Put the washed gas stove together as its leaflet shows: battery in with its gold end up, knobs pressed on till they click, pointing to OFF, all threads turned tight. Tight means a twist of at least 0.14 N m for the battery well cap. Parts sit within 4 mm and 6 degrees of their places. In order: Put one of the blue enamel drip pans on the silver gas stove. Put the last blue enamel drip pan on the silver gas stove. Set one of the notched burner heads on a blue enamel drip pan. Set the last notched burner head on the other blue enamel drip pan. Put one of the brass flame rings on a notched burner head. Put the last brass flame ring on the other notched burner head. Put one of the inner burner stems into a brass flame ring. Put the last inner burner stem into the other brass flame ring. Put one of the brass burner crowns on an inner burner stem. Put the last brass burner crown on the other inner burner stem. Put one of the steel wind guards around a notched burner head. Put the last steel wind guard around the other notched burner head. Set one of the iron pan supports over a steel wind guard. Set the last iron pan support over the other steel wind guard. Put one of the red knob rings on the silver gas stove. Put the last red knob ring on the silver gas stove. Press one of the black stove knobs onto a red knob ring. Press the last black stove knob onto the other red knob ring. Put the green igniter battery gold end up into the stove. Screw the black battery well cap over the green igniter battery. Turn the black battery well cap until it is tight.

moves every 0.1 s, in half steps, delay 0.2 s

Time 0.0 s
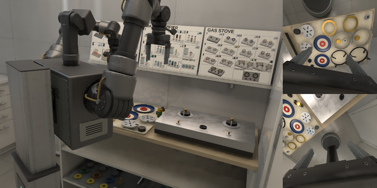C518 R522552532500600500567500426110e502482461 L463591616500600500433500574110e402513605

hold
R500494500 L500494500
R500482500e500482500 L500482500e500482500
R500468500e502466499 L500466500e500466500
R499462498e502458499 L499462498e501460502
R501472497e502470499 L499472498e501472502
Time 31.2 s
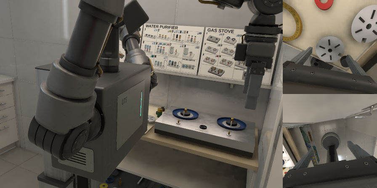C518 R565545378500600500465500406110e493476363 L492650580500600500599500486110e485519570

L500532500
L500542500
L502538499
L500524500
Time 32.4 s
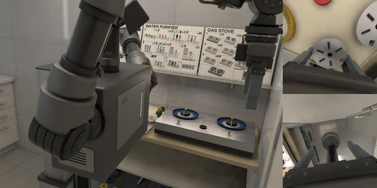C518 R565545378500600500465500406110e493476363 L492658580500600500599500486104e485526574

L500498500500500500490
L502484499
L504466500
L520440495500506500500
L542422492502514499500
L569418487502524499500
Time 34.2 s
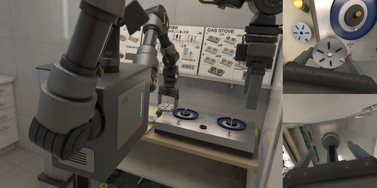C518 R566545378500600500465500406110e493476363 L548625572499600500571501430104e520499558

L619496481502540499500
L620500480501538497500
L620500480499538498500
L623498480499540498500
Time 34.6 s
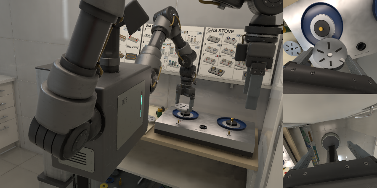C518 R565545378500600500465500406110e493476363 L574622568499600500547501412104e537503555

L621498481500540500500e587526467
L623498480502540499500e589528459
L622498479502540499500e587530455
L622498479501540497500e584534453
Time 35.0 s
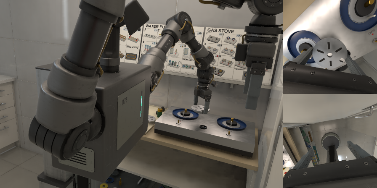C518 R565545378500600500465500406110e493476363 L595623565499600500525500403104e550507552

L620498480499540498500
L619498481499540498500
L611498483499536498500
L585500487501528497500
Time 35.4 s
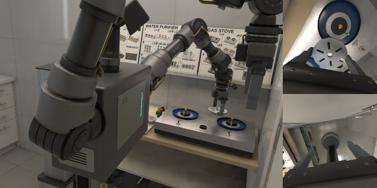C518 R566545378500600500465500406110e493476363 L618623561499600500499500400104e567514543

L558500491502518499500
L528498497502510499500
hold
L500496500
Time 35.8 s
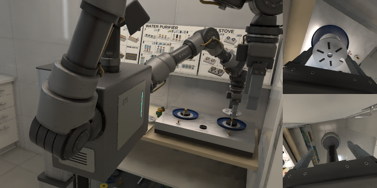C518 R566545378500600500465500406110e493476363 L636623559499600500479500402104e578523535

hold
hold
L500514500
L497530499
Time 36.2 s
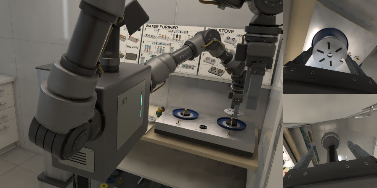C518 R565545378500600500465500406110e493476363 L637623559500600500477500403104e579523534

L497544499
L497546499
L498540501
L498530501
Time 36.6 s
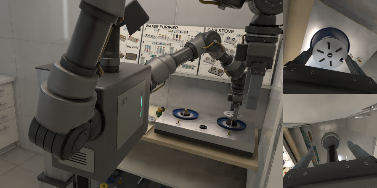C518 R565545378500600500465500406110e493476363 L637628559500600500477500403104e580526535

L499520498
L501516497
L499510498
hold
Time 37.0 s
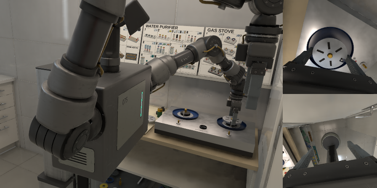C518 R566545378500600500465500406110e493476363 L637635559500600500477500403104e582531536

hold
L500502500500500500510
hold
hold
L500500500
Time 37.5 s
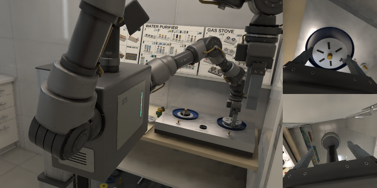C518 R565545378500600500465500406110e493476363 L637636558500600500477500403104e582532536

L498490501
L498474501
L496454500
L488440503500498500500
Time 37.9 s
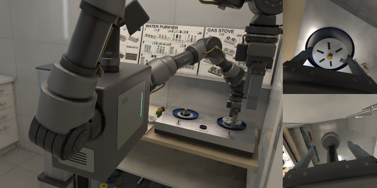C518 R566545378500600500465500406110e493476363 L637636559500600500477500403110e582531536

L465444512500494500500
L435462524500490500500
L408484536500488500500
L391496544500484500500
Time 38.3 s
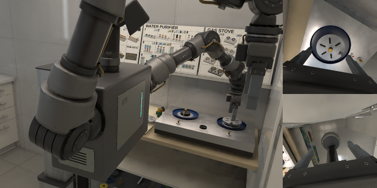C518 R566545378500600500465500406110e493476363 L634626559500600500479500402110e578524536

L385500545498482501500
L384500543498482501500
L384500543501484502500
L384500543501484502500e427470534
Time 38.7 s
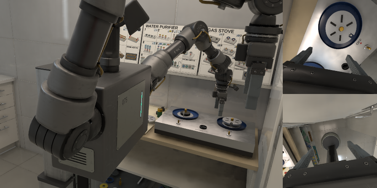C518 R565545378500600500465500406110e493476363 L615624567501600500489500401110e565515546

L386498542501482502500e430472528
L385498545500482500500e429474526
L383500546500482500500
L385500545499484503500
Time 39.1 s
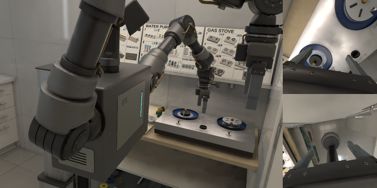C518 R565545378500600500465500406110e493476363 L593624575500600500500500400110e550509553

L384502543499482503500
L384506543501482502500
L386514542500484500500
L387524544500484500500
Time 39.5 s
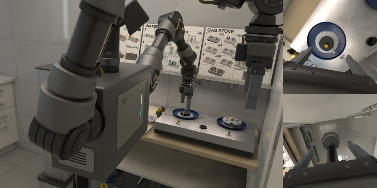C518 R565545378500600500465500406110e493476363 L570625584500600500512500401110e536505558

L390530542500484500500
L391534544501484502500
L393538543501484502500
L396546541501484502500
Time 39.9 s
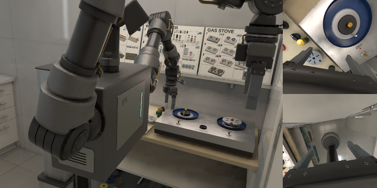C518 R565545378500600500465500406110e493476363 L548629592501600500523500403110e524506563

L408560536500486500500
L421576528500488500500
L442576523500492500500
L463562515501494502500
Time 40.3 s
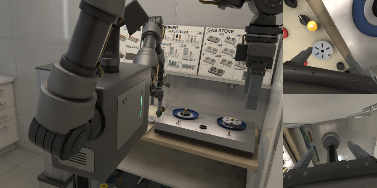C518 R565545378500600500465500406110e493476363 L528638599500600500533500406110e516513569

L480536510
L491516501
hold
hold
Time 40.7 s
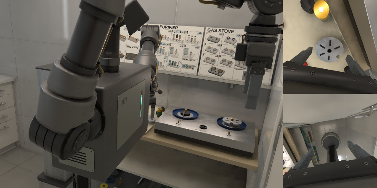C518 R565545378500600500465500406110e493476363 L520650603500600500537500407110e514523575

hold
L499516503
L499532503
L500540500
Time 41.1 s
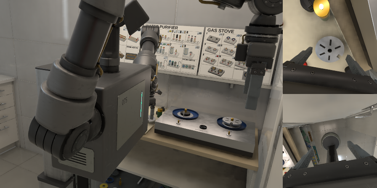C518 R565545378500600500465500406110e493476363 L519651603500600500537500407110e514523575

L500536500
L500522500
hold
hold
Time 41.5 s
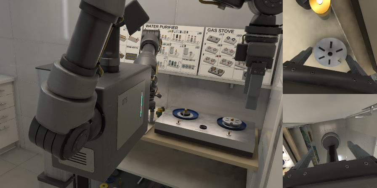C518 R565545378500600500465500406110e493476363 L519657603500600500537500407110e516529577

L499498498502500499483
hold
hold
hold
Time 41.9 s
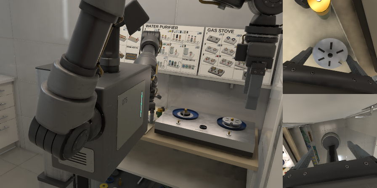C518 R565545378500600500465500406110e493476363 L519658603500600500537500407110e516530578

hold
hold
L500496500500500500490
L502484499
L503464498
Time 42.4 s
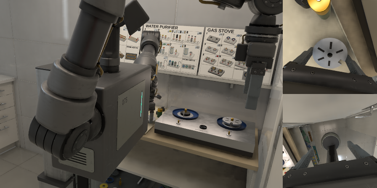C518 R565545378500600500465500406110e493476363 L519658603500600501537501407102e516529578

L516434495500502500500
L531408489500506500500
L548396483500512500500
L562396479500514500500
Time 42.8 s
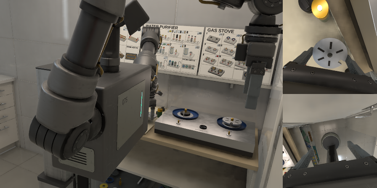C518 R565545378500600500465500406110e493476363 L521650603500600501536501407102e515524575

L579410476498518501500
L591426474497520499500
L601440470497522499500
L607450469500524500500
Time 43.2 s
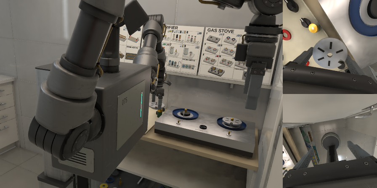C518 R565545378500600500465500406110e493476363 L534631599500600501527501404102e518509566

L611466467500524500500
L614482465500526500500
L615494467499526498500
L609500468499524498500
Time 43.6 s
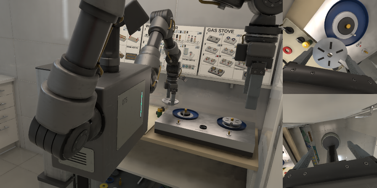C518 R565545378500600500465500406110e493476363 L554623593499600500511500401102e527503559

L583500476499518498500
L557500482500512500500
L527500491502506499500
hold
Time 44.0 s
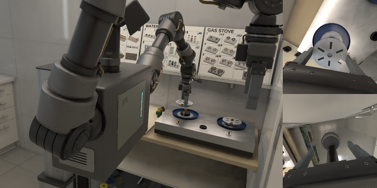C518 R566545378500600500465500406110e493476363 L574623588500600500496500400102e538506557

hold
hold
hold
L500514500
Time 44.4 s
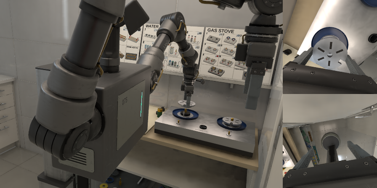C518 R565545378500600500465500406110e493476363 L576623587500600500495500400102e540506557

L500530500
L499544498
L500548500
L500540500
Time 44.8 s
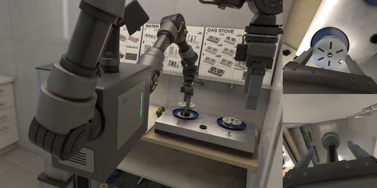C518 R565545378500600500465500406110e493476363 L576627587500600500495500400102e541508558

L500530500
L499520498
L499516498
L499510498
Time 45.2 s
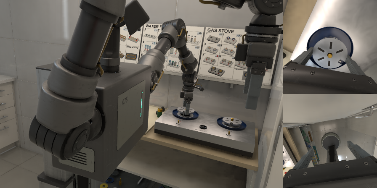C518 R566545378500600500465500406110e493476363 L576635587500600500495500400102e543514561

hold
hold
L498500501498500501510
hold
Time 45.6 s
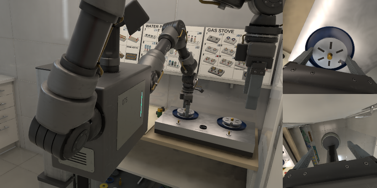C518 R565545378500600500465500406110e493476363 L576636587500600501495501400102e544516562

L500500500500500500500
L500500500
L499498498
L499484498
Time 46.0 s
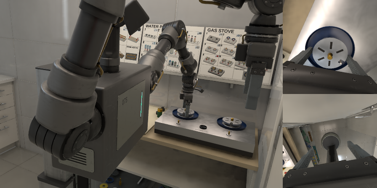C518 R565545378500600500465500406110e493476363 L576637587500600500495500400110e544516562

L499466498
L493448500500496500500
L481438500500492500460
L458450499500482500460
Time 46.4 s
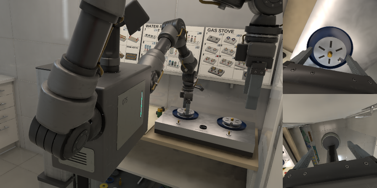C518 R566545378500600500465500406110e493476363 L576633587500600500495500400110e543514561

L436472501500472500460e456466493
L418492502498464501500e452476501
L411500504500460500460
L406510502500458500460
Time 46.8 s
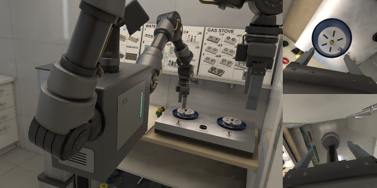C518 R565545378500600500465500406110e493476363 L567624587500600501509501400089e536506558

L406514502500458500460
L408520501498458501469
L408524501498458501500
L406526502500460500500
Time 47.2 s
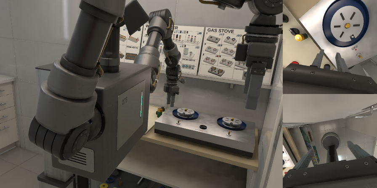C518 R565545378500600500465500406110e493476363 L549626587501600500536500407032e525503560

L407526504500460500500
L409526503501460502500
L408528501501458502500
L408534501500458500500
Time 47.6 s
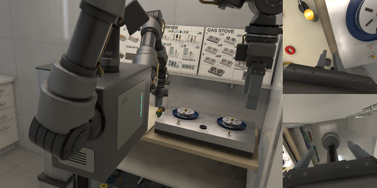C518 R565545378500600500465500406110e493476363 L531632588501600500560499420023e515505563

L407542504500458500500
L407548504500458500500
L409552503501460502500
L410552502501460502500
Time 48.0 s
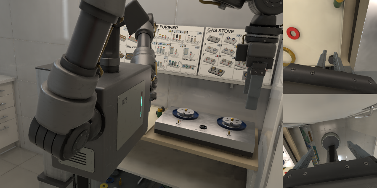C518 R565545378500600500465500406110e493476363 L513639588501600500580500440023e505509567

L415550502500462500500
L436538501500472500500
L456526501500480500500
L477512500
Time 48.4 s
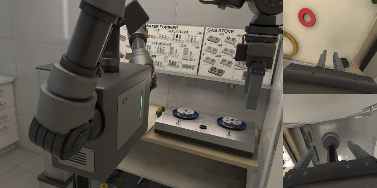C518 R565545378500600500465500406110e493476363 L495650588501600500594499465023e493519572

hold
hold
hold
hold
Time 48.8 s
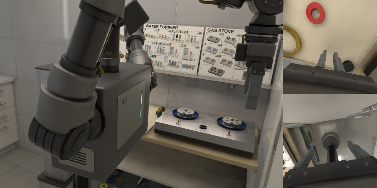C518 R565545378500600500465500406110e493476363 L492651588501600500595499469023e491520573

B497500500
B489500500
B477500500
B464500500
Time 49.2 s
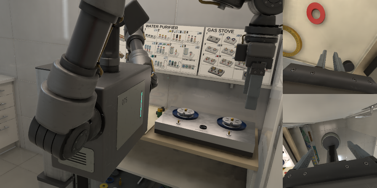C518 R565545378500600500465500406110e492476363 L491651589500600500595500469023e491520573

B453500499
B445500499
B439500500
B435500500
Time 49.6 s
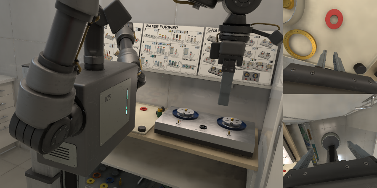C518 R550545384500600500465500406110e479476368 L476651594500600500595500469023e478520578

B435500500
B437500500
B442500501
B449500501
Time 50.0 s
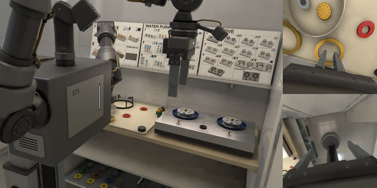C518 R524545394500600500465500406110e454476378 L450651604500600500595500469023e453520587

B458500500
B468500500
B481500500
hold
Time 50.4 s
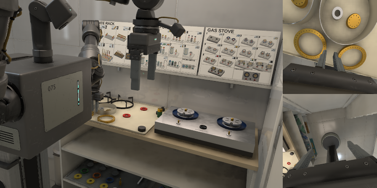C518 R504545401500600500465500406110e433476385 L430651611501600500595499469023e432520595

hold
hold
hold
hold
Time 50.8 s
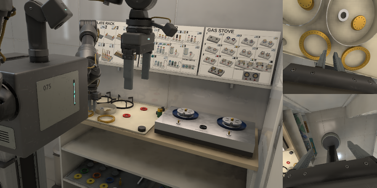C518 R502545402500600500465500406110e429476387 L428651612501600500595500469023e427520596

L493516504
L493530504
L496538505
L498534504
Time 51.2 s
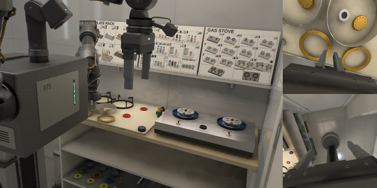C518 R501545402500600500465500406110e429476387 L427653613501600500595500469023e427521597

L498522501
hold
hold
L500500500500500500478
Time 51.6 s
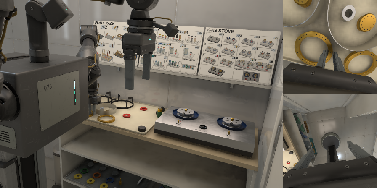C518 R502545402500600500465500406110e429476387 L427659613500600500595500469023e427527600

hold
hold
hold
hold
